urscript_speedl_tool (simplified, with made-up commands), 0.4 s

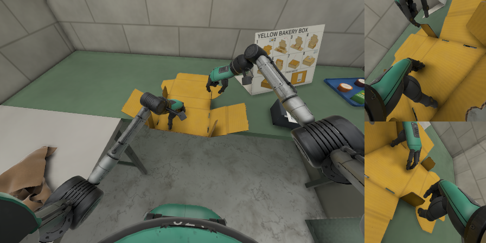R 153 414 512, 2 98 19, -97 -2 22, 20, tips 16 22 124, 15 70 126, 6 44 75, -10 40 67, -21 39 59. L -29 491 402, 2 100 4, -51 5 -86, 96, tips 15 14 121, 21 -106 124, 4 -108 125, -13 -107 121, -28 -104 102. Base. Head 4 46. Camera 504, -1 79 62, 100 1 0

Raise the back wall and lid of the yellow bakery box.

right: speedl(in_tool([0.004, 0.007, 0.019, 0.00, 0.00, 0.00]), a=5)
right: rq_move(225)
right: set_thumb([-0.002, 0.010, 0.000])
right: set_index([0.001, -0.014, 0.000])
right: set_middle([0.000, 0.000, 0.000])
right: set_ring([0.000, 0.000, 0.000])
right: set_little([0.000, 0.000, 0.000])
left: speedl(in_tool([0.000, 0.000, 0.000, 0.00, 0.00, 0.00]), a=5)
left: rq_move(15)
left: set_thumb([0.008, 0.000, 0.000])
left: set_index([0.000, 0.000, 0.000])
left: set_middle([0.000, 0.004, 0.000])
left: set_ring([0.000, 0.000, 0.000])
left: set_little([0.000, 0.000, 0.000])
set_base([0.000, 0.000, 0.000])
set_head([0.00, 0.00])
